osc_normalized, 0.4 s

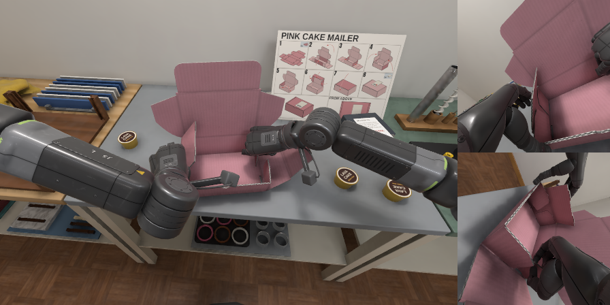R 560 -109 806, 50 0 -86, 4 100 2, 0, tips 17 37 106, 19 51 108, 7 45 62, -10 43 56, -22 41 51. L 475 93 850, 38 4 -92, -89 -24 -38, 89, tips 15 16 120, 19 -92 126, 4 -83 125, -12 -85 122, -27 -87 110. Base. Head -3 39. Camera 158 -4 1264, 67 -4 -75, -5 -100 1

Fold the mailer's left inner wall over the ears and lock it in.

[0.000, 0.000, 0.000, 0.000, 0.000, 0.000, 1.00, 0.000, -0.001, 0.009, 0.000, -0.007, -0.006, 0.000, 0.000, 0.000, 0.000, 0.000, 0.000, 0.000, 0.000, 0.000, 0.002, -0.006, -0.005, 0.001, -0.001, -0.020, -0.56, -0.001, -0.042, 0.014, 0.000, 0.026, -0.006, 0.000, 0.017, -0.007, 0.000, 0.006, 0.000, 0.000, 0.014, 0.000, 0.000, 0.000, 0.000, 0.000, 0.000]
